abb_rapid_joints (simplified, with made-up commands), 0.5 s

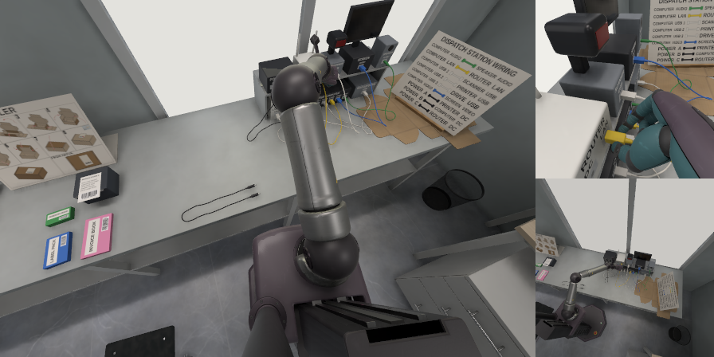R joints -10 57 -37 64 0 22 93, 801 -184 203, 61 10 -79, 17 -99 0, 5, tips 16 32 124, 16 59 126, 7 46 63, -11 44 56, -22 42 50. Torso joints 683. Base. Head -6 61. Camera 9 147 751, 48 -5 -87, -11 -99 0
MoveAbsJ [-9.6,57.3,-37.3,64.2,0.0,21.6,93.2], v10, fine, tool0;
g_MoveTo 5.1;
Set_thumb [16.3,32.3,123.9];
Set_index [16.0,59.2,125.6];
Set_middle [6.6,45.5,62.9];
Set_ring [-10.6,43.5,55.7];
Set_little [-22.3,42.4,50.4];
Set_torso [683.0];
Set_base [0.0,0.0,0.0];
Set_head [-6.4,60.8];

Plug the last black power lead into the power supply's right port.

MoveAbsJ [-9.6,57.1,-37.4,64.4,0.0,21.7,93.1], v10, fine, tool0;
g_MoveTo 13.3;
Set_thumb [15.1,27.2,124.8];
Set_index [15.0,66.3,125.4];
Set_middle [6.6,44.5,69.5];
Set_ring [-10.5,41.5,61.1];
Set_little [-21.4,40.1,56.3];
Set_base [-0.1,0.0,0.0];
